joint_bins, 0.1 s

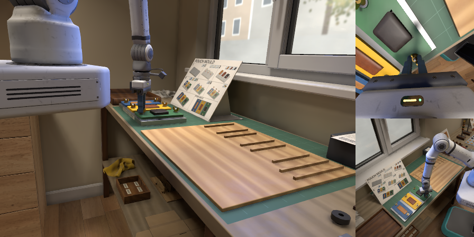R joints -27 49 121 1 10 76, 440 196 54, 0 0 -100, -76 -65 0, 14. Torso joints 610. Base. Camera -95 -633 270, 64 73 -24, 76 -65 5

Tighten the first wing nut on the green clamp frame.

128 128 128 128 128 166 0 128 128 128 128
